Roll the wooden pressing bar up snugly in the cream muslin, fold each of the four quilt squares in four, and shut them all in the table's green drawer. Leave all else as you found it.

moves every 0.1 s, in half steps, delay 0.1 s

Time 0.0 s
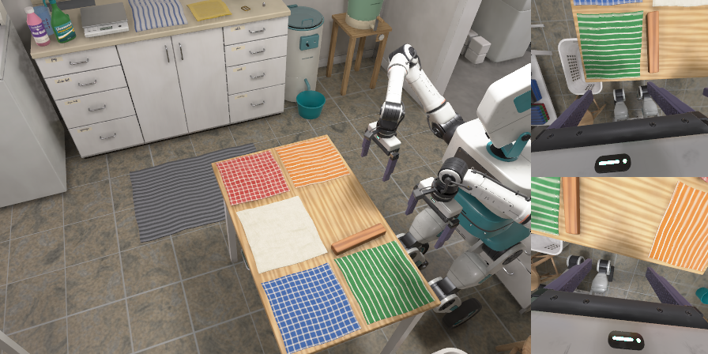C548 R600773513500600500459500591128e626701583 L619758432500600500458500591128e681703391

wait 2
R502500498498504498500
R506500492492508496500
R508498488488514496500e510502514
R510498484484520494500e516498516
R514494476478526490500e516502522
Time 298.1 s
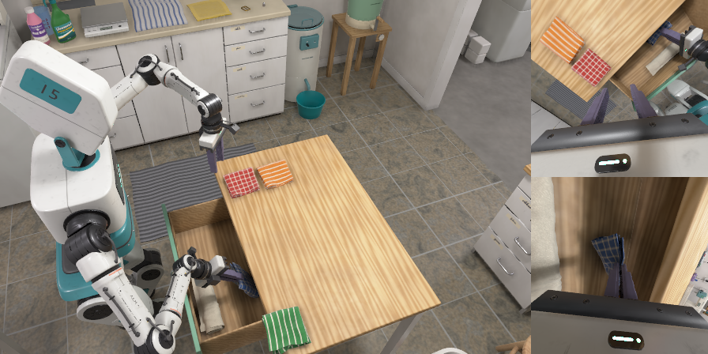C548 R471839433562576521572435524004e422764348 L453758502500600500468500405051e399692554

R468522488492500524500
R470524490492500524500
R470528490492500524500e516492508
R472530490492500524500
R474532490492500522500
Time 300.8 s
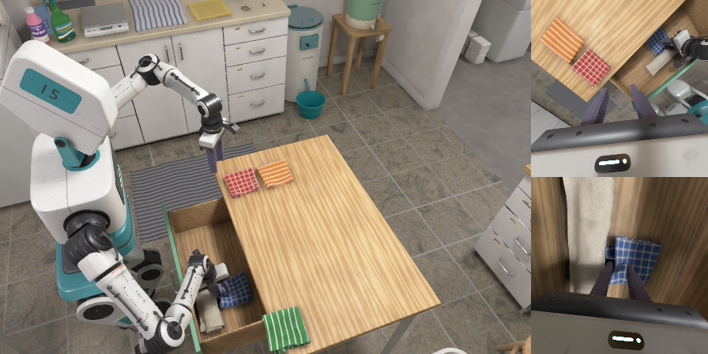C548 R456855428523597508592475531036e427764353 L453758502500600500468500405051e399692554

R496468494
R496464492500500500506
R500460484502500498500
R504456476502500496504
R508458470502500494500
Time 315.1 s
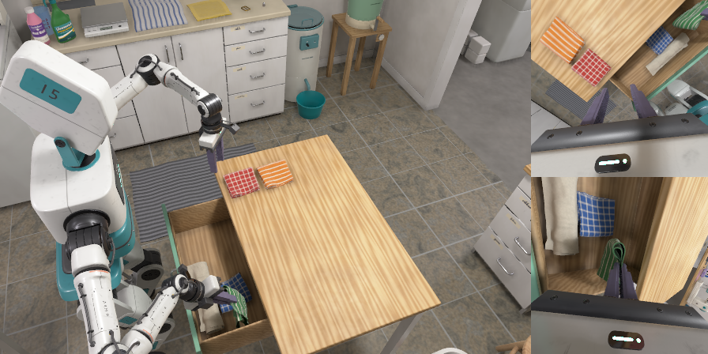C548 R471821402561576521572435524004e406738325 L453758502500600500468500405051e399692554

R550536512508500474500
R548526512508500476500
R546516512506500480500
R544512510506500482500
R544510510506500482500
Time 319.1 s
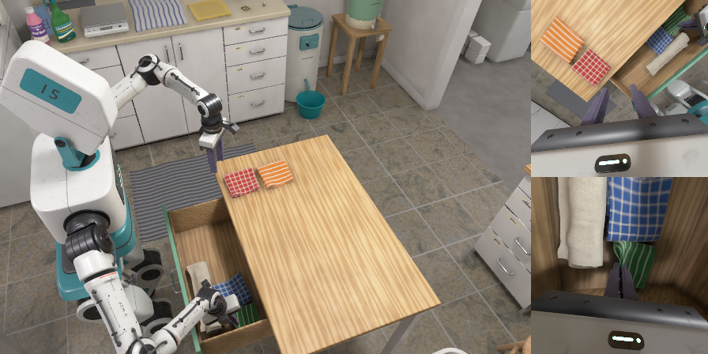C548 R467858399526596509591472531004e414758337 L453758502500600500468500405051e399692554

hold
R500502500500500500511
R500506500500500500532
hold
hold
hold
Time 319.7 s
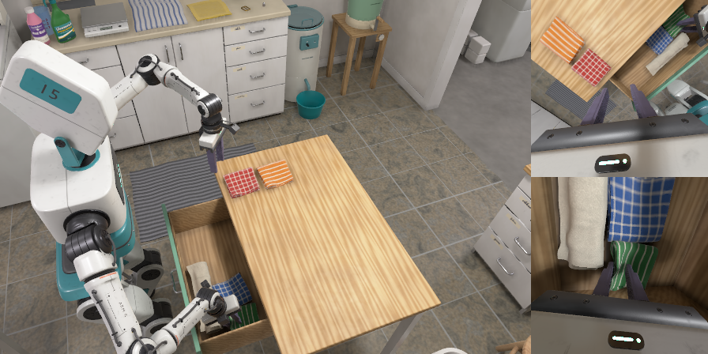C548 R467859399526596509591472531036e414758338 L453758502500600500468500405051e399692554

hold
hold
hold
R498490498500500502500
R496478498500500502503
R496470498498500502500
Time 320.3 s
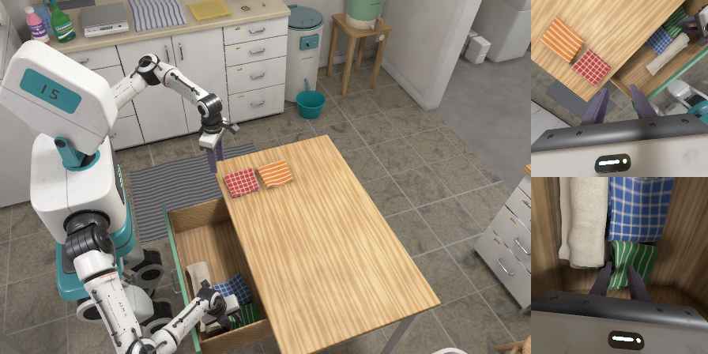C548 R467857399526596509591473531036e414757337 L453758502500600500468500405051e399692554

R494468498498500502505
R492464500502500502500
R488458504504498502503
R484452508508498504500
R482446512512496504500
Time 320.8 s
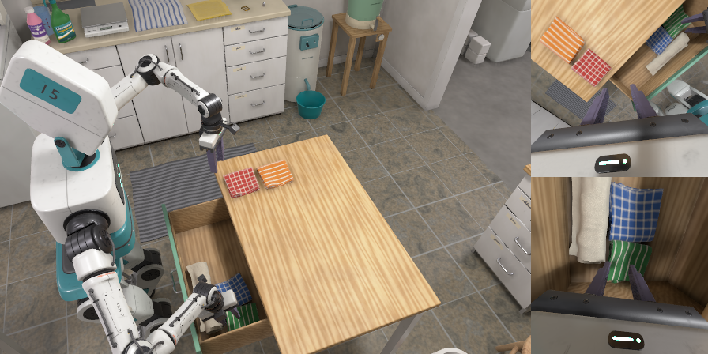C548 R464846400523597511592474531044e414750333 L453758502500600500468500405051e399692554

R478440516516496502500
R474436518520494500500
R470430522528492498500
R468426524532490494503
R470432522530490492500
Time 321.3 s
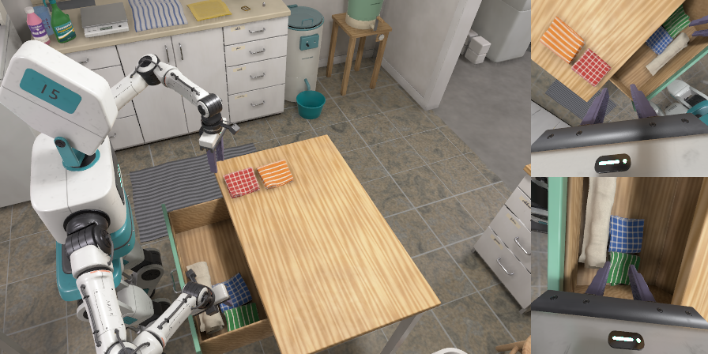C548 R457828405524591533589466530044e409730325 L453758502500600500468500405051e399692554

R474446520524492492500
R486468512516496496500
R494490504506498500503
R500500500500500500503
R500502500500500500500
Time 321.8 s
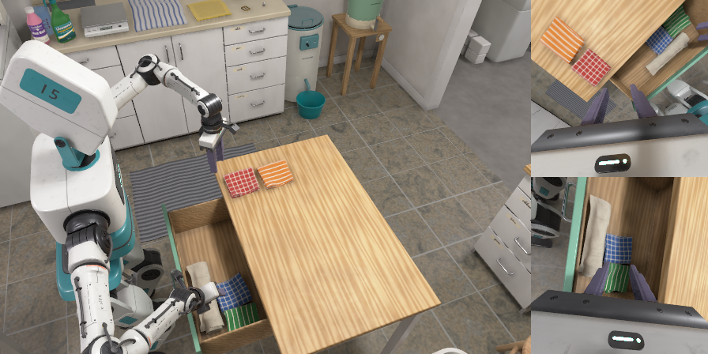C548 R453820407526586544587459529047e407719323 L453758502500600500468500405051e399692554

hold
hold
hold
hold
L506514512500510500500
L514530526500520500500
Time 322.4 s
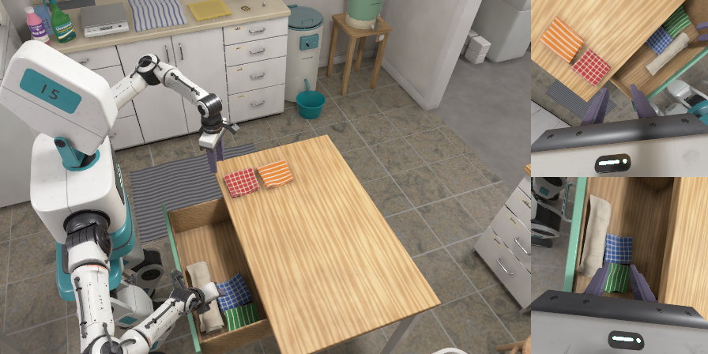C548 R453820407526586545587459529047e407719323 L454759503500600500466500406051e399693555

L518540536500526500500
L520542540500528500500
L522546542500530500500
L524550544500532500500
L524552546500534500500
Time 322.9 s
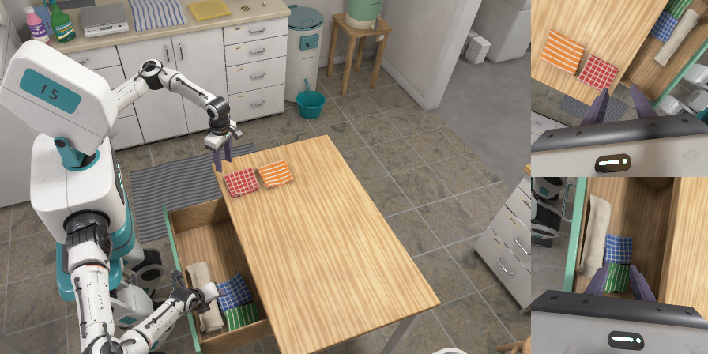C548 R453820407526586545587459529047e407719323 L459771514500600500442500419051e399702559

L524554546500534498500e500526510
L522554544502534498500
L522554540502534500500
L522556538500534500500
L522558538500536498500
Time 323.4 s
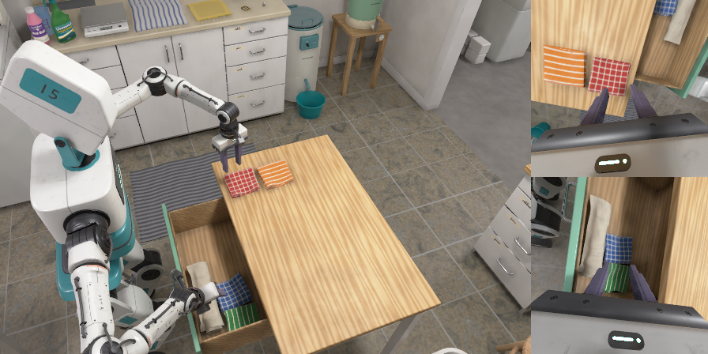C548 R453820407526586545587459529047e407719323 L465786526499600500419499442051e400710561

L522560540500536498500
L522562536500536500500
L518560528500530500500
L512554518500520498500e506522494
L506548510
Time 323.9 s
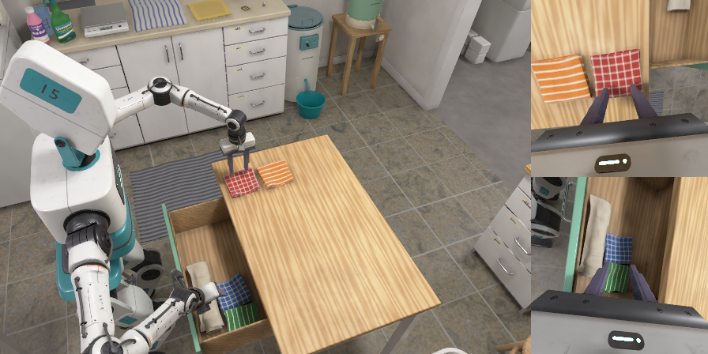C548 R453820407526586545587459529047e407719323 L470802534500600499406499467051e401720560

L502542502502502498500
L500536500
L500528500500500500500
L500518500500500500497
L500512498
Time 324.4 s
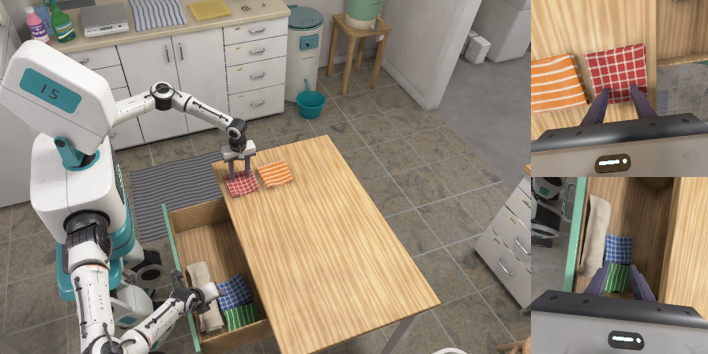C548 R453820407525586545587459529047e407719323 L471811535500600500405500468051e402724558

L500506498
L500502500500500500509
hold
hold
hold
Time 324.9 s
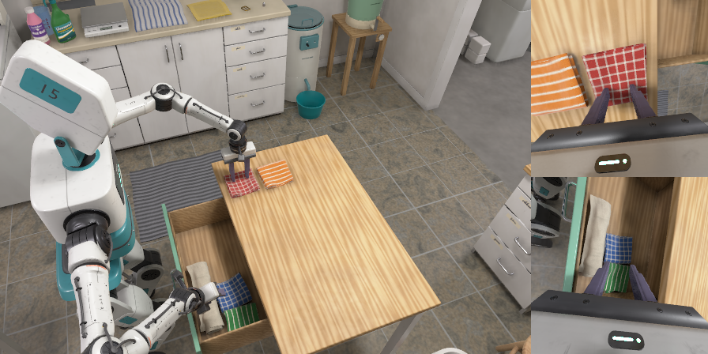C548 R453820407525586545587459529047e407719323 L471812534500600500405500468050e402724558

hold
hold
L492500498
L482500494
L478500492
L476500490
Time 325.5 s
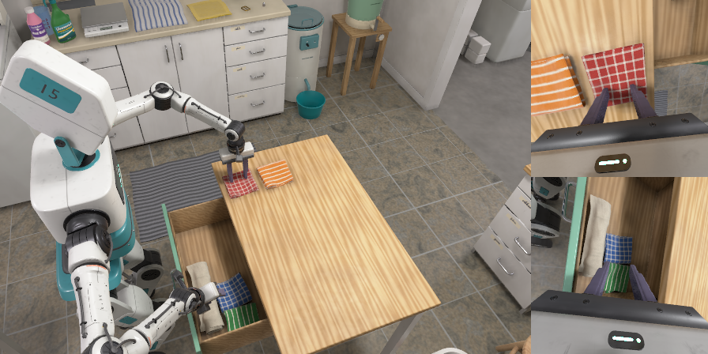C548 R453820407526586545587459529047e407719323 L467812533500600500405500468050e400724561

L474500490
L474500490
L474500490
L476502490
L480502492e490494510
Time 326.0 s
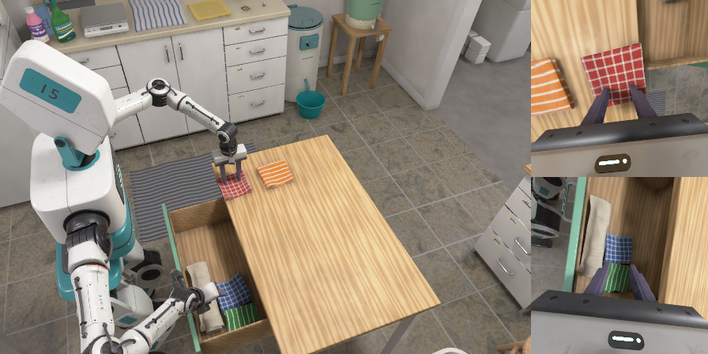C548 R453820407525586545587459529047e407719323 L461812531500600500405500468050e397723564

L484500494e494490506
L490500498
hold
L498502500
hold
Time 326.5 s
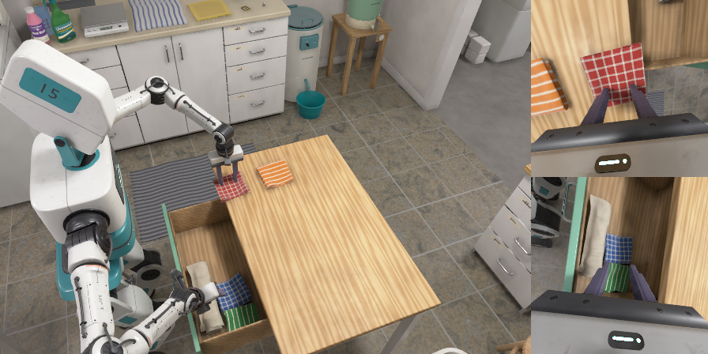C548 R453820407525586545587459529047e407719323 L458812530500600500405500468050e396722565

L500496500
L500482498500500498500
L498468498502500496500
L496462498502500492500
L494464496502500490500
L490470494504500488500
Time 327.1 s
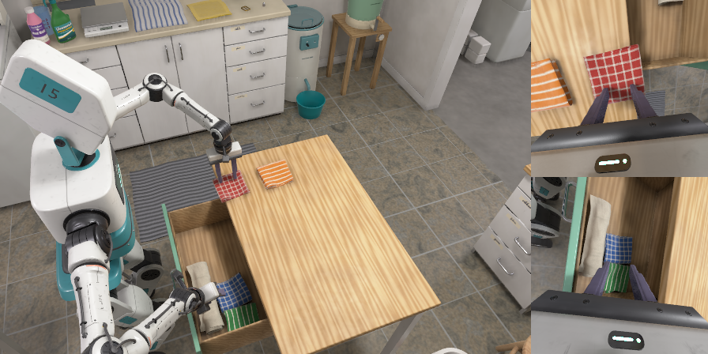C548 R453820407525586545587459529047e407719323 L458805529505600501405505468050e393718568

L486478490508500482500
L482482488510500476500
L476486484510500472503
L474488480510500468500e474486518
L474490478510500466504
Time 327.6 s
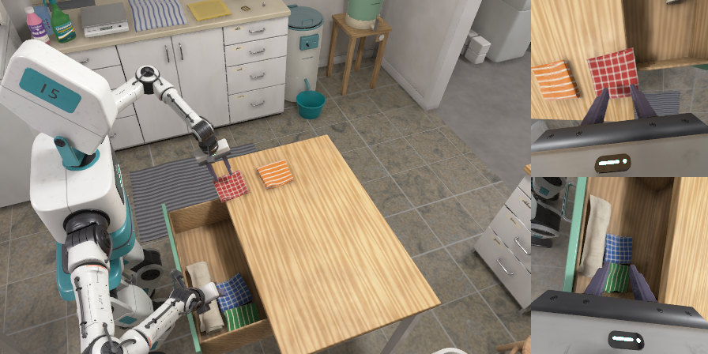C548 R453820407525586545587459529047e407719323 L453800526526596509409527469050e386714573

L474492480512500466500
L474498482512500468500
L476504482510500468500
L478508482510500470503
L478514482510500470500
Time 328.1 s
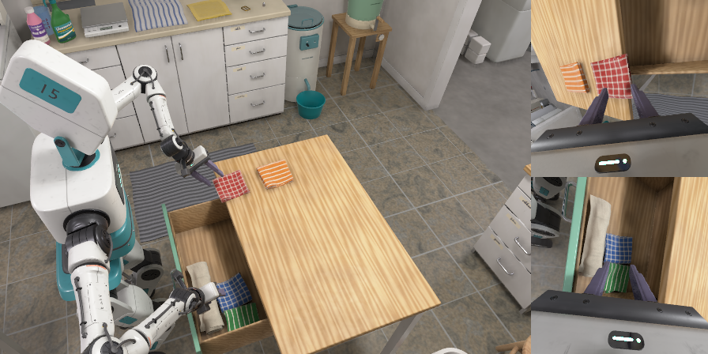C548 R453820407526586545587459529047e407719323 L446799521554582519422557474058e385719574

L480518484510500470500
L484522486510500470500
L492524490510500472500e526552474
L500528496508500478500e518548476
L504530498506500482500e504552486
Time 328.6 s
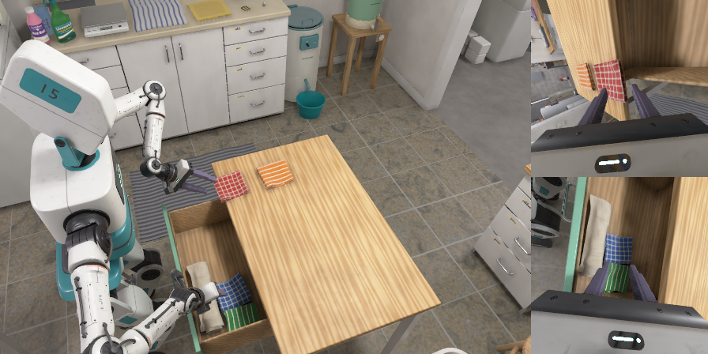C548 R453820407525586545587459529047e407719323 L442805517574563525441578480057e391733568

L502520500e496536494
L500508500502500496500
hold
hold
hold
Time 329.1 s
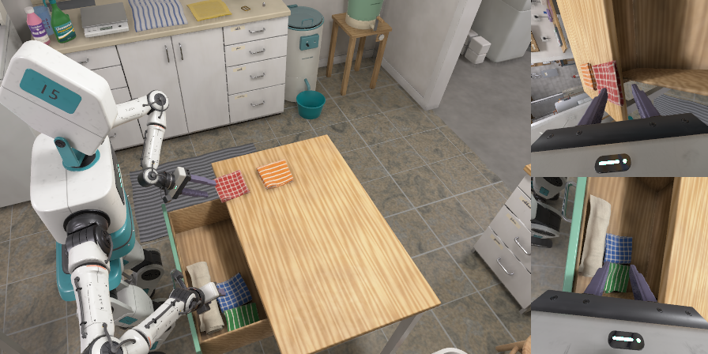C548 R453820407526586545587459529047e407719323 L442808517578557527446582482057e391739567

hold
L502498500
hold
L502500502
hold
hold
